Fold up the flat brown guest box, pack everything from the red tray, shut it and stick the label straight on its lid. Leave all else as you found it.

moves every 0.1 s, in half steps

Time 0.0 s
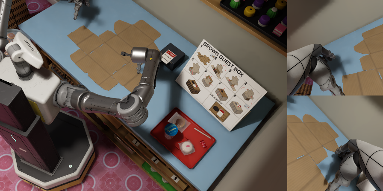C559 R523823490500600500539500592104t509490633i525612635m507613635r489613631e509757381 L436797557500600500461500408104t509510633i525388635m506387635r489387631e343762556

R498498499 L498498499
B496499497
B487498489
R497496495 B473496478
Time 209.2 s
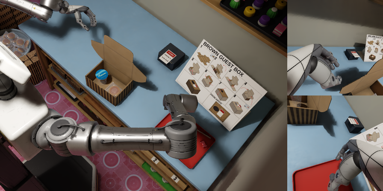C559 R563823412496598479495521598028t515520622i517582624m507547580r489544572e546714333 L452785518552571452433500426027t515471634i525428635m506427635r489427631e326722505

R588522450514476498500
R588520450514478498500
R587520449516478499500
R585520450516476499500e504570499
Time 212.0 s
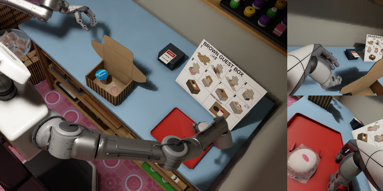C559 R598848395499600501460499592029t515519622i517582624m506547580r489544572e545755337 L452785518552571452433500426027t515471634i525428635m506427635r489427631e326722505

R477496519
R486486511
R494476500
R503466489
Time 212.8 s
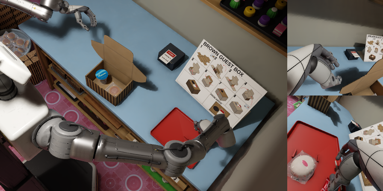C559 R599837392500600501460500592029t515519622i517582624m506547580r489544572e546747329 L452785518552571452433500426027t515471634i525428635m506427635r489427631e326722505

R505488490
R499498499
R497498500
R499498496497500500500
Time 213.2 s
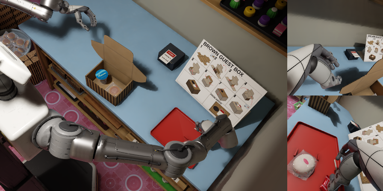C559 R599836391500600500460500592029t515519622i517582624m506547580r489544572e546746329 L453785518552571452433500426027t515471634i525428635m506427635r489427631e326722505

R511506473492506497500
R524514453483510494500
R530516447482512492500e501500510
R527514453485510492500e502500514
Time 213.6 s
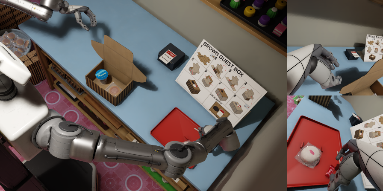C559 R604839382503600491466510593029t515519622i517582624m506547580r489544572e547746329 L452785518552571453433500426027t515471634i525428635m506427635r489427631e326722505

R520516465487508495500
R512520475490506495500
R505522487
R500518494
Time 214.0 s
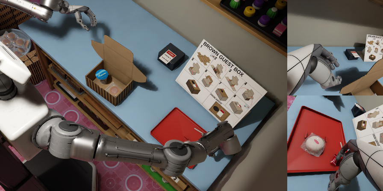C559 R608843377505599484470517594029t515519622i517582624m506547580r489544572e546748330 L453785518552571452433500426027t515471634i525428635m506427635r489427631e326722506

R497514497
R496512498
R497510500
R497506500
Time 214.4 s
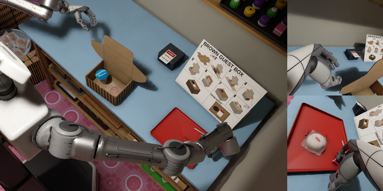C559 R608846377505599484470517594028t515519622i517581623m506547580r489544572e546751332 L452785518552571453433500426027t515471634i525428635m506427635r489427631e326722505

hold
Ri499502501
hold
Ri499503501
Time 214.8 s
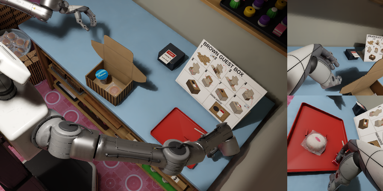C559 R608846377505599484470517594028t515519622i517580623m506547580r489544572e546751332 L452785518552571452433500426027t515471634i525428635m506427635r489427631e326722506

hold
R497502500i499504502
R491502505
R486502511i499504502
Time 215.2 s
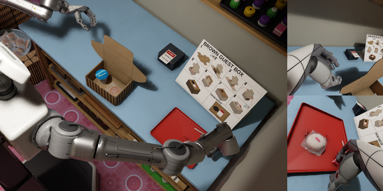C559 R607846377505599484470517594027t515519622i517579623m506547580r489544572e546751331 L452785518552571452433500426027t515471634i525428635m506427635r489427631e326722506

R482502516i499506502
R480500519
R480500519
R480502519i499506502
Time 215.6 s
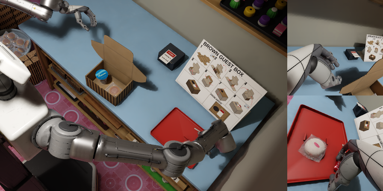C559 R604847381505599484470517594030t515519622i516584624m506547580r489544572e546749330 L452785518552571452433500426027t515471634i525428635m506427635r489427631e326722506

R481498518i500499500
R481494515i500497499
R487484509i501496499e504490504
R494476505503500500500e503486503
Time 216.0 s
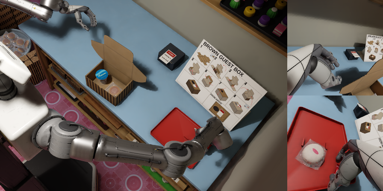C559 R601846384505598484470517594029t515520622i516583624m506547580r489544572e546747329 L452785518552571453433500426027t515471634i525428635m506427635r489427631e326722505

R495468510508498503500e501490501
R494466517514496506500
R491466525521496508500
R491468525524496508500
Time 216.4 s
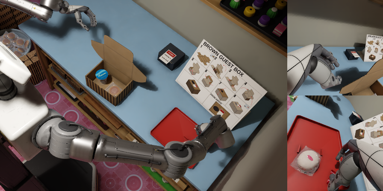C559 R600839388502600493468507594028t515520622i517582624m506547580r489544572e546745327 L452785518552571452433500426027t515471634i525428635m506427635r489427631e326722505

R494478517
R496490507506498503500
hold
hold
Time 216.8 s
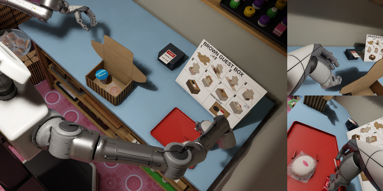C559 R599837391500600500466500594028t515520622i517582624m506547580r489544572e546746327 L452785518552571452433500426027t515471634i525428635m506427635r489427631e326722505

hold
R497498497
hold
R494500497
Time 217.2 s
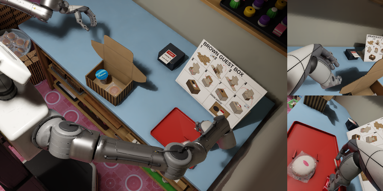C559 R599837391500600500466500594028t515520622i517582624m506547580r489544572e546746327 L452785518552571452433500426027t515471634i525428635m506427635r489427631e326722505

hold
R496498498
hold
hold
R505500490494514500500
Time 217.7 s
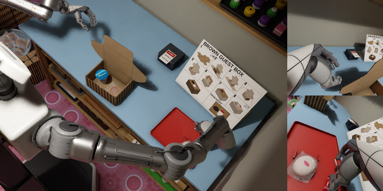C559 R599837391500600500467500594028t515520622i517582624m506547580r489544572e546746326 L452785518552571452433500426027t515471634i525428635m506427635r489427631e326722505

R513504479489528500500
R516504474486532500500
R518504475487532498500
R516504476487532498500e503482503
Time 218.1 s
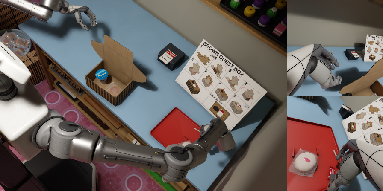C559 R603839385498599490490510599028t515520622i517582624m506547580r489544572e546743324 L452785518552571453433500426027t515471634i525428635m506427635r489427631e326722505

R516504476486532500500e503482509
R516502476486532500500e501484507
R516504476486530497500e502482511
R515504478487528498500
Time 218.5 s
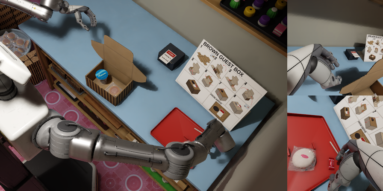C559 R606840380495598480513520597028t515520622i517582624m506547580r489544572e547738325 L452785518552571453433500426027t515471634i525428635m506427635r489427631e326722505

R512504481490524498500
R510510485490520498500
R507516488493516498500
R503522492496508498500
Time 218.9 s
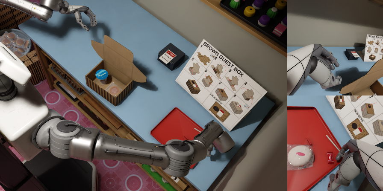C559 R609843376492597476527525593028t515520622i517582624m506547580r489544572e547737327 L452785518552571453433500426027t515471634i525428635m506427635r489427631e326722505

R499522496
R497518500
R497512500500500500500
R487506498
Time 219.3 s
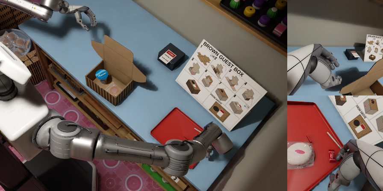C559 R609847376492597475527526593028t515520622i517582624m506547580r489544572e547741328 L453785518552571453433500426027t515471634i525428635m506427635r489427631e326722505

R475500496
R469496496
R468498498
R470498498
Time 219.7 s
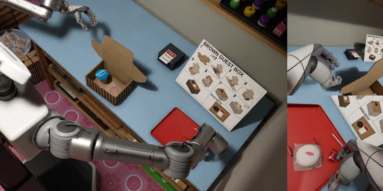C559 R603847376493597475527526593028t515520622i517581624m506547580r489544572e547737325 L452785518552571452433500426027t515471634i525428635m506427635r489427631e326722505

R473496498
R484488498
R496478501501500499500
R498474507507502499500e500484500
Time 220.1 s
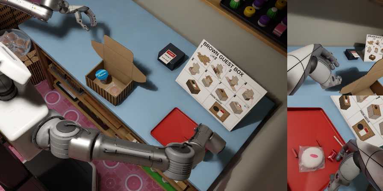C559 R600845376493597476527525593028t515520622i517581624m506547580r489544572e546733323 L453785518552571452433500426027t515471634i525428635m506427635r489427631e326722505

R498472513513504496500e499484493
R497470520519506494500
R492472521521506494500
R491468525526506492500
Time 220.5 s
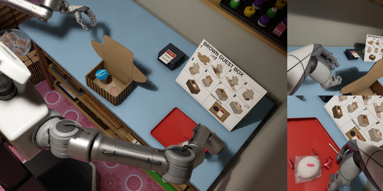C559 R600839381497599490532511594028t515520622i517581624m506547580r489544572e546729319 L452785518552571452433500426027t515471634i525428635m506427635r489427631e326722505

R489470527526508492500
R492480518517506495500
hold
hold
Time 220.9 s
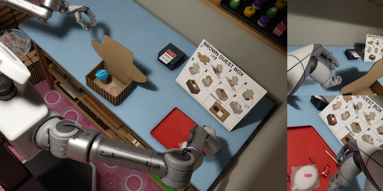C559 R599836385500600500535500594028t515520622i517581624m506547580r489544572e545727315 L452785518552571452433500426027t515471634i525428635m506427635r489427631e326722506

hold
hold
hold
R497496500
R499496501
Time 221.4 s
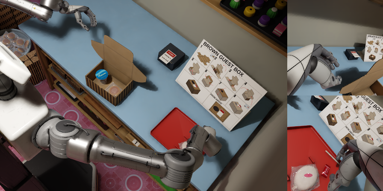C559 R599836385500600500535500594028t515520622i517581624m506547580r489544572e545727315 L452785518552571453433500426027t515471634i525428635m506427635r489427631e326722505

hold
hold
hold
R490518501501488499500
R486538502506478497500
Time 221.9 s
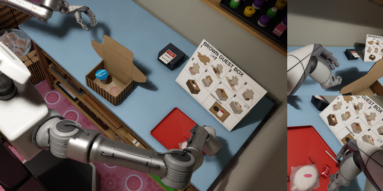C559 R599837385500600500532500595028t515520622i517581624m506547580r489544572e545730314 L452785518552571452433500426027t515471634i525428635m506427635r489427631e326722506

R490552498504484499500
R496550498
R497540500
R496528498
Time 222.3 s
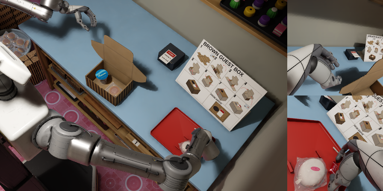C559 R598848385500600502525498597028t515520622i517581624m506547580r489544572e544741314 L453785518552571453433500426027t515471634i525428635m506427635r489427631e326722505

R496512498501500499500
R497502500
hold
hold
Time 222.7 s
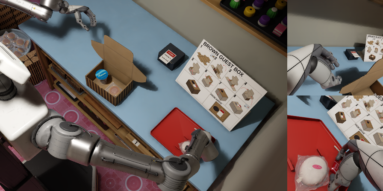C559 R598849385501600503525497597028t515520622i517581624m506547580r489544572e544743314 L452785518552571453433500426027t515471634i525428635m506427635r489427631e326722506

Ri500498499
Rt500504500i500495500
hold
Ri501495500
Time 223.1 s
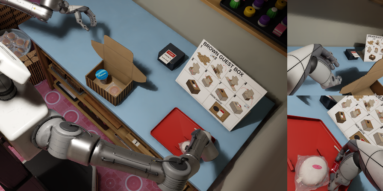C559 R598849385501600503525497597024t515522622i517577624m506547580r489544572e544743314 L452785518552571452433500426027t515471634i525428635m506427635r489427631e326722506

Rt501504500i501495500
Rt500501500i501497499m500500499r500500499
Rt500504499i500496498m500500497r500500497
Rm500500496
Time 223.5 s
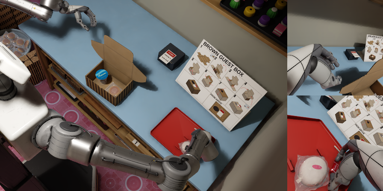C559 R598849385501600503525497597023t515522621i517576623m506547578r489544570e544743314 L452785518552571452433500426027t515471634i525428635m506427635r489427631e326722506

Rt500505500i500495499r500500497
Rt500505500m500500497r500500497
Rt500505500m500500497r500500497
R497492500t500505500m500500497r500500497
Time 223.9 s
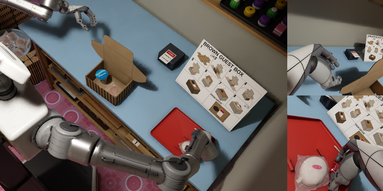C559 R598849385501600503525497597023t515522622i517575623m506547574r489544566e544743314 L452785518552571452433500426027t515471634i525428635m506427635r489427631e326722506

R497482500m501500497r500501497
R499470499t500505500i501495499m501500497r500501497
R499460499e501470499
R499450499i501495499m500501498r500501498e501462499
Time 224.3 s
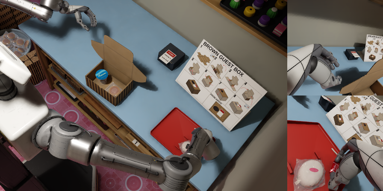C559 R598843385501600503525497597020t515524622i518573623m507547571r489545563e544738313 L453785518552571453433500426027t515471634i525428635m506427635r489427631e326722505

R497446500t500505499i500495499
R497464500
hold
R499496499
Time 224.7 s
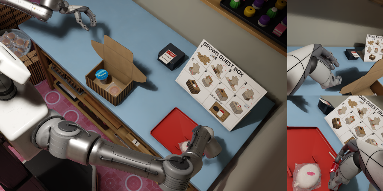C559 R598837385501600503525497597020t515524623i517573624m507548570r489546562e544733311 L452785518552571452433500426027t515471634i525428635m506427635r489427631e326722506

hold
R491496503500498500500
R458488520500486500500
R427478539500472500500
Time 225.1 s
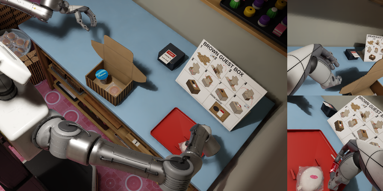C559 R592836388500600503518497598020t515524623i517573624m507548570r489546562e544732311 L453785517552571453433500426027t515471634i525428635m506427635r489427631e326722506

R411478551500468500500e503486509
R408482556501468501500e506486521
R408486559500468503500e506492524
R409488561499470501500e509494533
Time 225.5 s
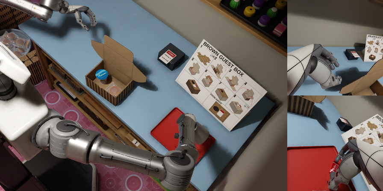C559 R573832400499600503495497600020t515524623i517573624m507548570r489546562e544728313 L452785518552571452433500426027t515471634i525428635m506427635r489427631e326722506

R409488561500472500500e509494536
R410484559501472501500e509494538
R409482558501472501500
R409480555501474501500
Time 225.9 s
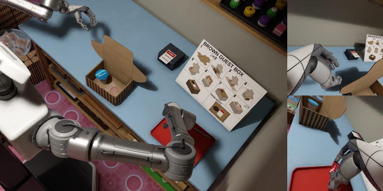C559 R555829413499600503474497597020t515524623i517573624m507548570r489546562e546726321 L452785518552571452433500426027t515471634i525428635m506427635r489427631e326722505

R408480554500474500500
R408480551500474500500e507492551
R405480548501474501500e505490553
R404480546501474501500
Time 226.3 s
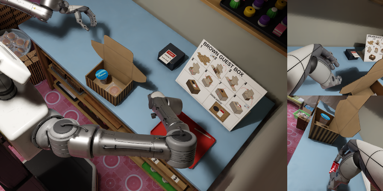C559 R535826424498600503456497590020t515524623i517573624m507548570r489546562e547723330 L452785518552571452433500426027t515471634i525428635m506427635r489427631e326722506

R402482542500476500500
R401484541500476500500
R398486538501476501500e499500564
R400488536501476501500
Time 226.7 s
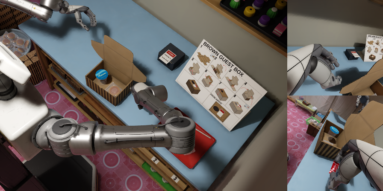C559 R514822433498600502441497580020t515524623i517573624m507548570r489546562e547722342 L452786518552571452433500426027t515471634i525428635m506427635r489427631e326722505

R398490538501476501500
R400490539501478501500
R401492541501478501500
R404492544501478501500e485512586
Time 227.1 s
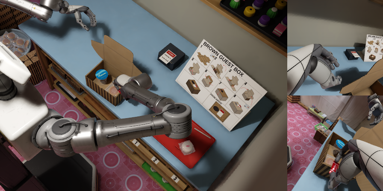C559 R493821442497600502428497569020t515524623i517573624m507548570r489546562e546724356 L452785518552571452433500426027t515471634i525428635m506427635r489427631e326722505

R404494546501480501500e479512591
R411500548501482499500e476516588
R441536533501488499500
R470570517501492501500
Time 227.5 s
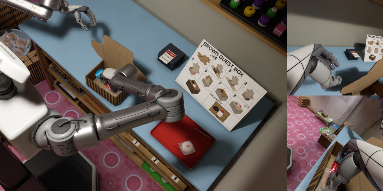C559 R478826452498600501420498561020t515524623i517573624m507548570r489546562e542729373 L452786518552571452433500426027t515471634i525428635m506427635r489427631e326722505

R491588503
R501584499
R503572497
R500558497
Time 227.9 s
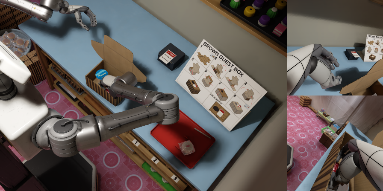C559 R477842452497600501420497560020t515524623i517573624m507548570r489546562e540742377 L452785518552571452433500426027t515471634i525428635m506427635r489427631e326722505

R500542497
R500528497
R502514496
hold
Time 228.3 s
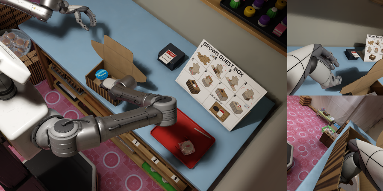C559 R477848452497600502420496560020t515524622i517573624m507548570r489546562e539748377 L452785518552571452433500426027t515471634i525428635m506427635r489427631e326722505

hold
hold
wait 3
R502500496
hold
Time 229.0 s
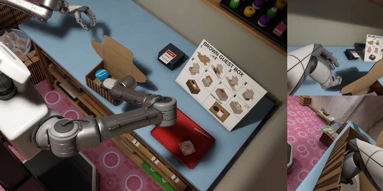C559 R478848452497600502420496560020t515524622i517573624m507548570r489546562e539748377 L452785518552571452433500426027t515471634i525428635m506427635r489427631e326722505

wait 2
Rr500500501
Rt500502499i500500499m500499504r500499504
Rt499498500i499505500m500500506r500499506
Rt499497500i499507500m499500507r500499506
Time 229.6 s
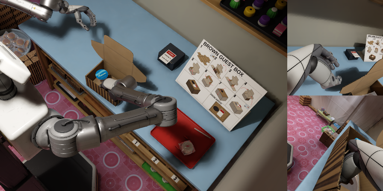C559 R478848452497600502420496560022t515524622i517576624m507548575r489545567e539748377 L452785518552571452433500426027t515471634i525428635m506427635r489427631e326722505

Rt499496500i499507500m499500506r500499506
Rm500499505
Rt500499500i500501500
Rm500500501
R499490496
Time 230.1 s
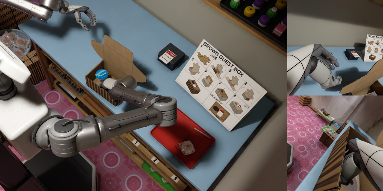C559 R478848452497600502420496560027t515521622i517581624m507547580r489544571e539748377 L452785518552571452433500426027t515471634i525428635m506427635r489427631e326722505

R499478496
R497462497
R496450496e506458500
R497440494e506450500
